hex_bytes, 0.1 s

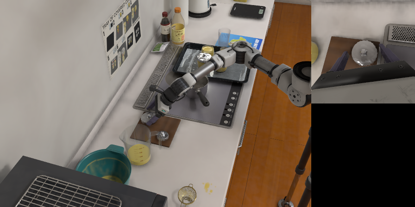R -94 1162 1187, -65 76 0, -1 -1 100, 91. Base. Camera 1196, -4 67 74, 100 6 0

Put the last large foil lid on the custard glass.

7FA8028098008008002B3800800800
